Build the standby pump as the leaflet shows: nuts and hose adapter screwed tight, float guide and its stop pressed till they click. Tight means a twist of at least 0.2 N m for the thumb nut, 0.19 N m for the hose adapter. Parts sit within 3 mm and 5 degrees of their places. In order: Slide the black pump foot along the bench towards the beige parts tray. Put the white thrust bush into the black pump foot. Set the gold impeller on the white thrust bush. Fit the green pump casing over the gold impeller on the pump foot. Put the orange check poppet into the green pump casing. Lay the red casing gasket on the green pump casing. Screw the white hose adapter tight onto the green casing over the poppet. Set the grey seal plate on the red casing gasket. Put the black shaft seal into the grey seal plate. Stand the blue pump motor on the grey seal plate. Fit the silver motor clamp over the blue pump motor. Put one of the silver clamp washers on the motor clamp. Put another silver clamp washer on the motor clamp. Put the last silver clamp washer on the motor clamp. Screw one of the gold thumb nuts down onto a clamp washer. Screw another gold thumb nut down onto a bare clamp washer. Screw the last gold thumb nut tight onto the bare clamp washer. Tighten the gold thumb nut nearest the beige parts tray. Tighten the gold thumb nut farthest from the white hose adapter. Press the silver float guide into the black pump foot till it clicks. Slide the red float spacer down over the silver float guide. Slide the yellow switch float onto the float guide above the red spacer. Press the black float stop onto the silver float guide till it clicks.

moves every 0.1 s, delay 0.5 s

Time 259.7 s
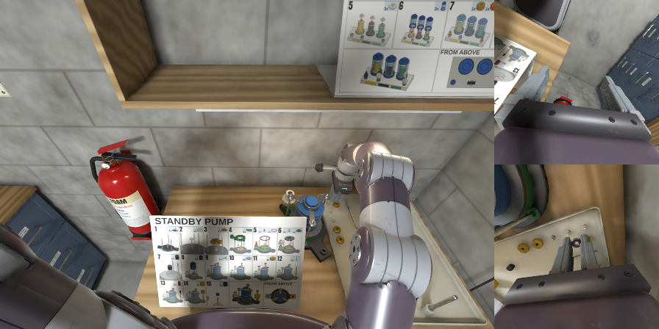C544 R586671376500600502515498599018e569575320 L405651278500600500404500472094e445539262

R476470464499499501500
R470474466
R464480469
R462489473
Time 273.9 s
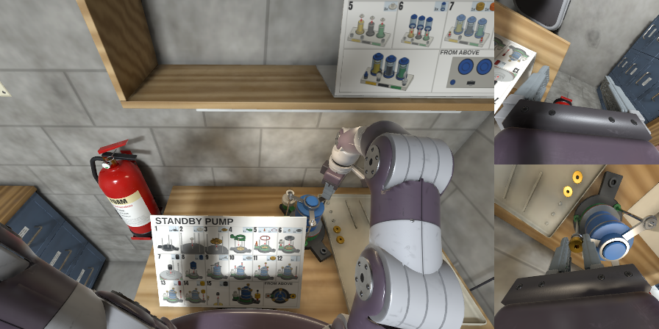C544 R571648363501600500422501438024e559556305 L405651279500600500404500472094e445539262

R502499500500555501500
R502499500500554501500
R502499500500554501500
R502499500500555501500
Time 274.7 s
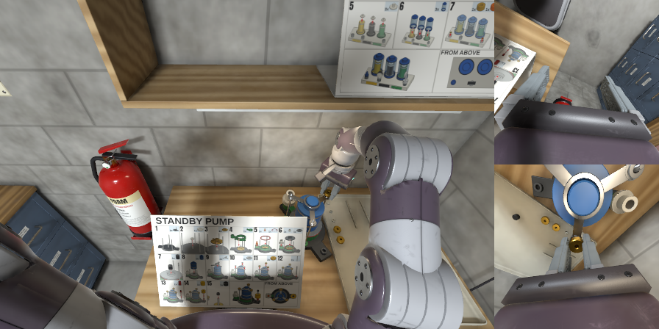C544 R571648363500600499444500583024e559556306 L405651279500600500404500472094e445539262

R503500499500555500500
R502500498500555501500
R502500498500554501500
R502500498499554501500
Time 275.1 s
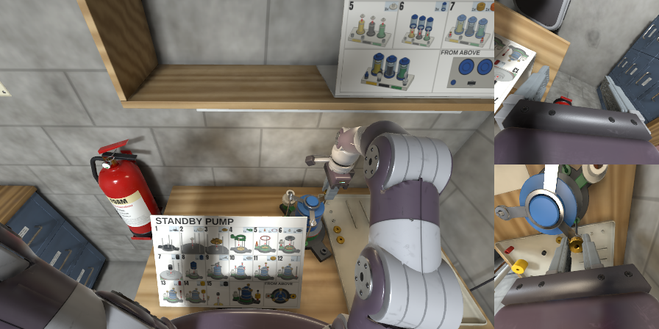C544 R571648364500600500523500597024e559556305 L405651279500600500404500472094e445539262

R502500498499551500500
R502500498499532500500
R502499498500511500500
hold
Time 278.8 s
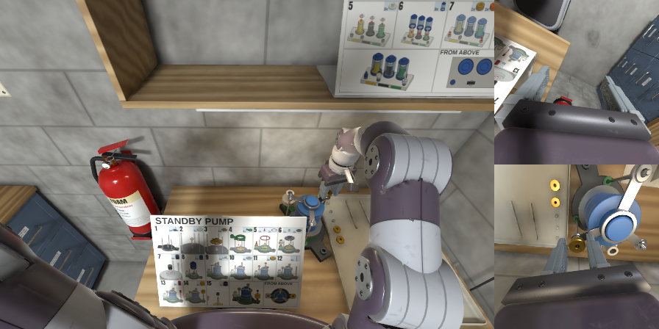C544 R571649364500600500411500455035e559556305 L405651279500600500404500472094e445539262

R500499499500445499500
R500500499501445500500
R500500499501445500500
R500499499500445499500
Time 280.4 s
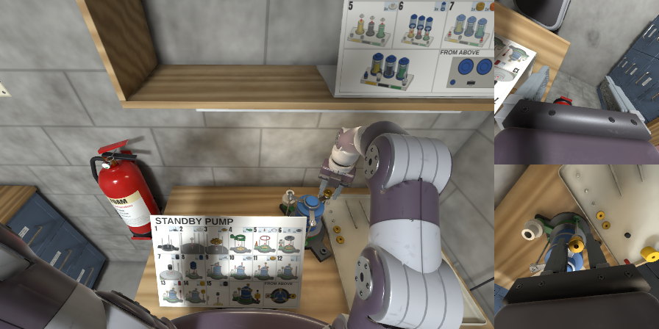C544 R571649364500600500579501438025e559556305 L405651279500600500404500472094e445539262

R501500499500555501500
R501500499500555501500
R501500499499555501500
R501500499499555501500
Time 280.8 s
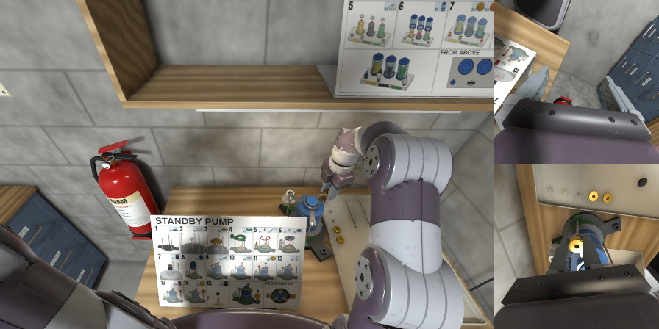C544 R571649364500600500508500400024e559556305 L405651279500600500404500472094e445539262

R501500499500556501500
R501500499500556501500
R501500500500555501500
R501499500500555501500
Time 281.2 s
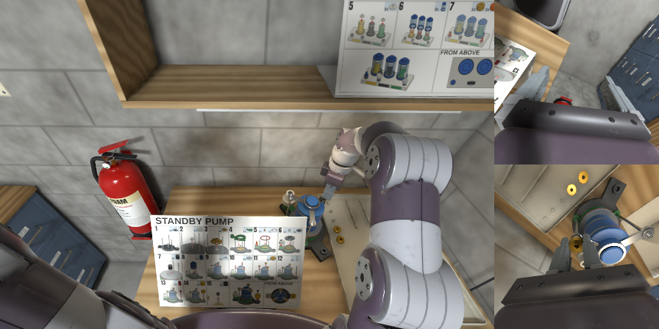C544 R571649364500600500431500427024e559556305 L405651279500600500404500472094e445539262

R501499500500555501500
R501499500500555502500
R502499499500555502500
R502500499500555501500
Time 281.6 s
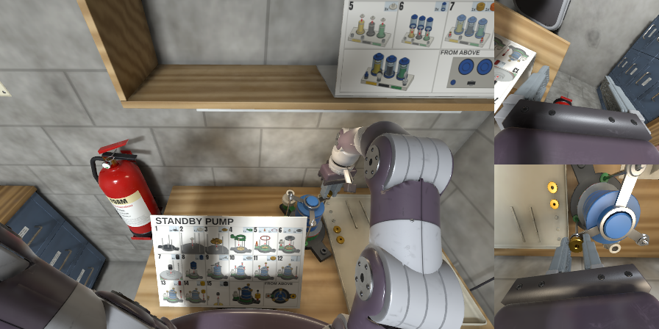C544 R571649363501600500400501502024e559556305 L405651279500600500404500472094e445539262

R502500499500555501500
R502500499500555501500
R502499499500555501500
R502499499500555500500
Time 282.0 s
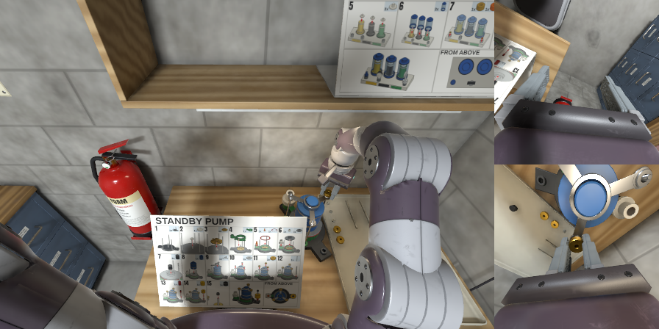C544 R571649364500600500434501575024e559556306 L405651279500600500404500472094e445539262

R502500499500555500500
R502500499500555500500
R502500499500555501500
R502500499500555501500
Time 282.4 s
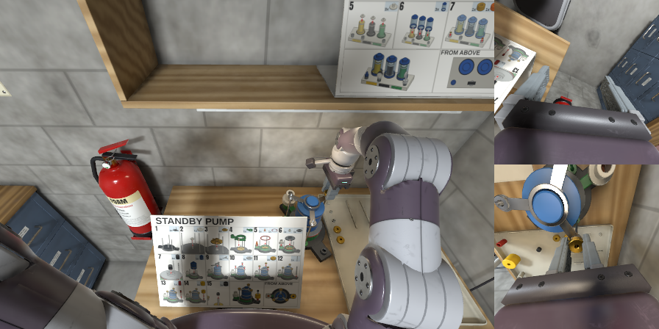C544 R571649364500600500512500599024e559556306 L405651279500600500404500472094e445539262

R502499498500552501500
R502499498500532500500
R501499498499511500500
hold
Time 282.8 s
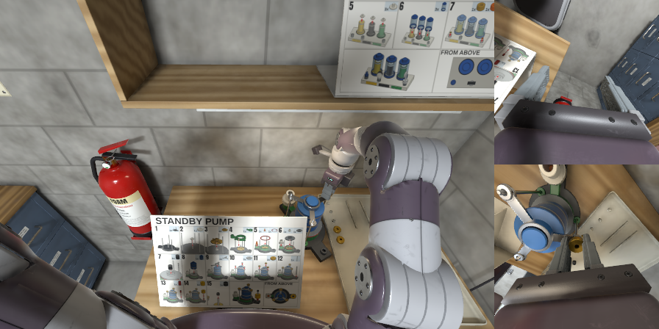C544 R571649364500600500581500558024e559556305 L405651279500600500404500472094e445539262

hold
R501499498500477500511
R501499498500454500500
R501499499500445499500
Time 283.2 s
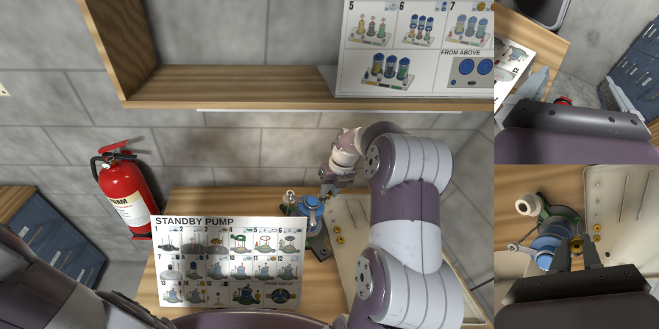C544 R571649364500600501600500503024e559556305 L405651278500600500404500472094e445539262

R501500499500444499500
R500500499500445500500
R500499499500445500500
R500499499501445500500
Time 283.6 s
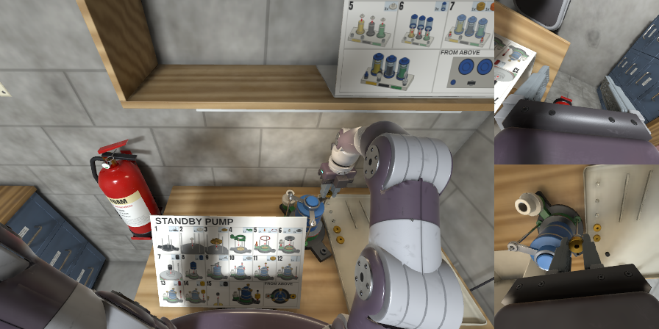C544 R571649363500600500597500525035e559556305 L405651279500600500404500472094e445539262

R500499499501445500500
R500499499500445499500
R500499499500444499500
R500499499500444499500
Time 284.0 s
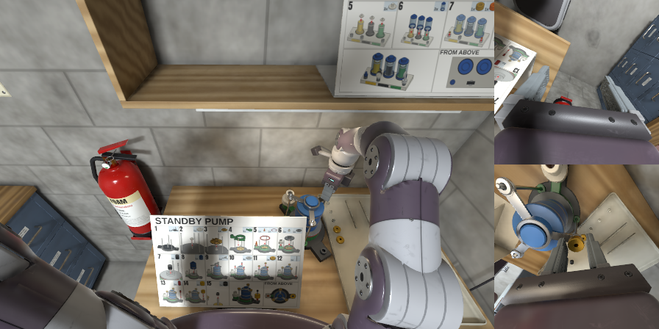C544 R571649363500600500547500588035e559556306 L405651279500600500404500472094e445539262

R501499499500445500500
R500500499500446500500
R500500499500445499500
R500499499501445499500
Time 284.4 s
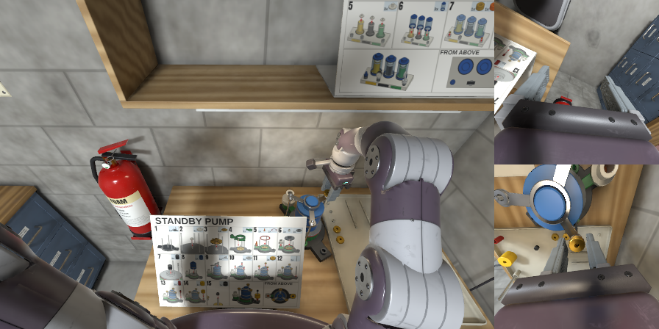C544 R571649364500600500466500594035e559556305 L405651279500600500404500472094e445539262

R500499499501445500500
R501499499500445499500
R501499499500445499500
R500499500500445499500
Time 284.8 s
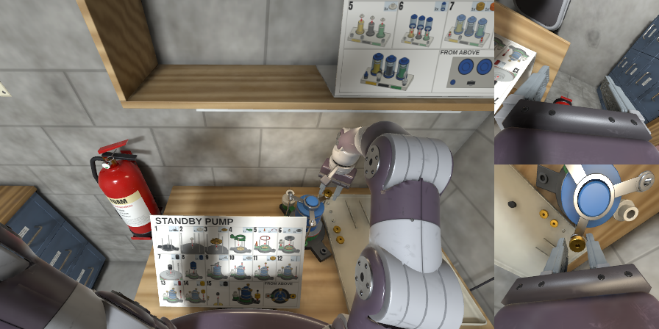C544 R571649363500600500407500538035e559556305 L405651279500600500404500472094e445539262

R500499500500445499500
R500499499500445499500
R500499499501445500500
R500500499501445500500
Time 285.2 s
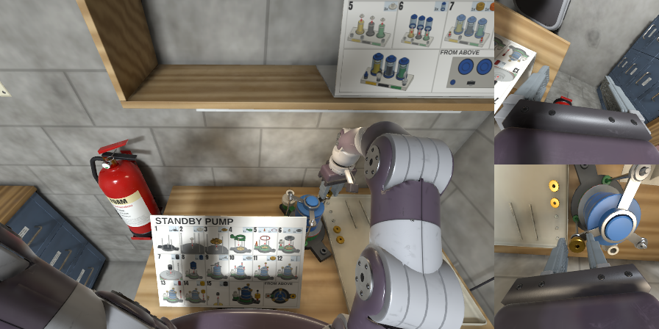C544 R571649363500600500410500456035e559556305 L405651279500600500404500472094e445539262

R500500499500445499500
R500499499500445499500
R500499499501445500500
R501499499501445500500
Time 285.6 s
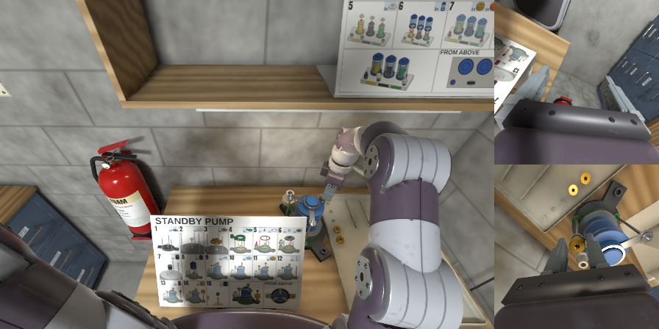C544 R571649364500600500472500404035e559556305 L405651279500600500404500472094e445539262

R501499499501449499500
R500499499500468499500
R500499499500489500500
hold
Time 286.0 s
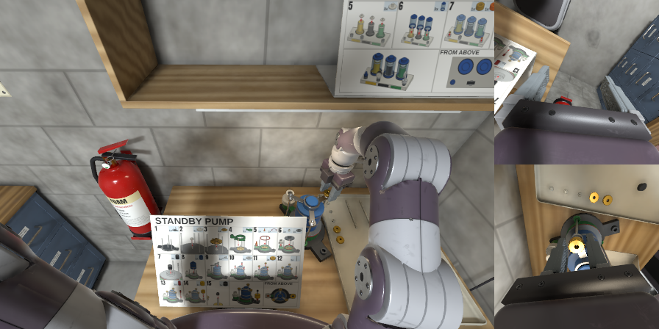C544 R571649364500600500552500415035e559557305 L405651279500600500404500472094e445539262

hold
R500499499500524500465
R500499499500547500500
R501499499500555500500
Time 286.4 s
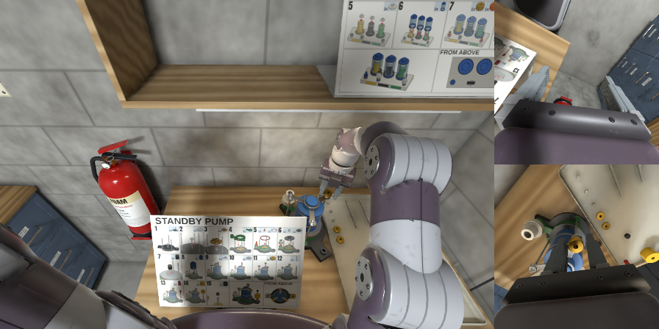C544 R571649364500600500591500459035e559557306 L405651279500600500404500472094e445539262

R501499499500555501500
R501499499500555501500
R501500499500555501500
R501500499500555501500
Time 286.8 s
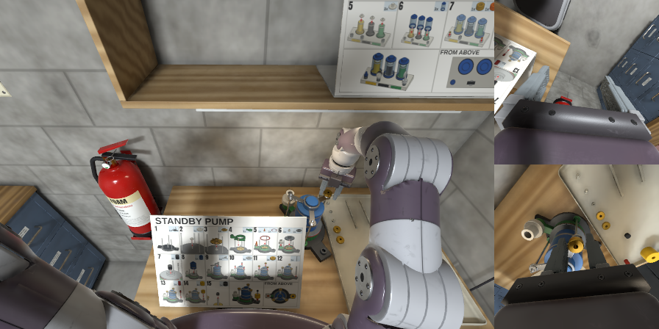C544 R571649364500600500579500438025e559556305 L405651279500600500404500472094e445539262

R501500499500555501500
R501500499500555501500
R501499499500555501500
R501499499500556501500
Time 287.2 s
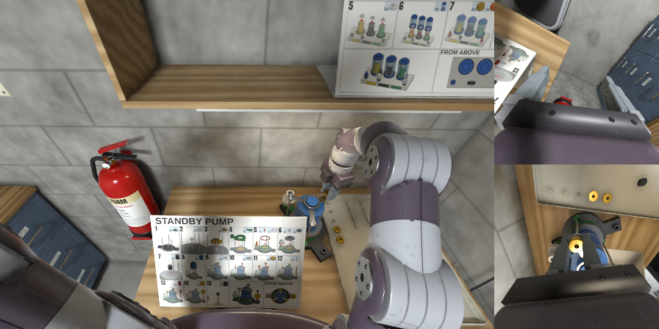C544 R571649364501600500508500400024e559556305 L405651279500600500404500472094e445539262

R501499499500556501500
R501500499500555502500
R501500499500555502500
R501499499500555501500
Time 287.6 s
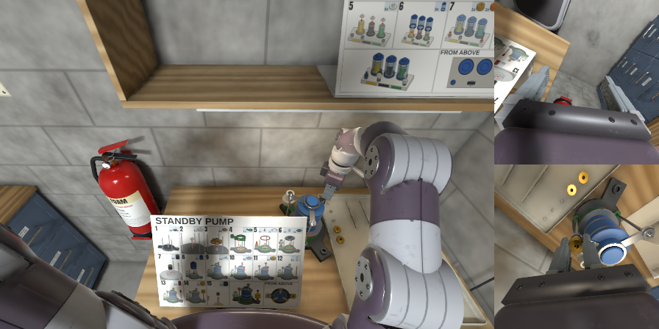C544 R571649364501600500431501427024e559556305 L405651279500600500404500472094e445539262

R501499499500555501500
R501499499500556501500
R501499499500555502500
R502499499500555502500
